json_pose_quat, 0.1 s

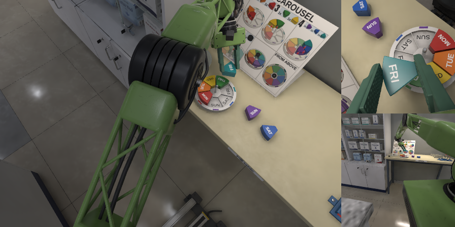R 1009 43 912, -48 -47 -74, -70 72 0, 47. Base. Camera 469 -68 1596, 36 26 -90, 53 -84 -3
{"arm": {"position": [1.009, 0.043, 0.912], "rotation": [0.335, 0.353, -0.863, 0.135], "gripper": 0.047}, "base": [0.000, 0.000, 0.000]}

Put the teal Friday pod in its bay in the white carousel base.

{"arm": {"position": [1.010, 0.045, 0.902], "rotation": [0.340, 0.330, -0.871, 0.130], "gripper": 0.041}}
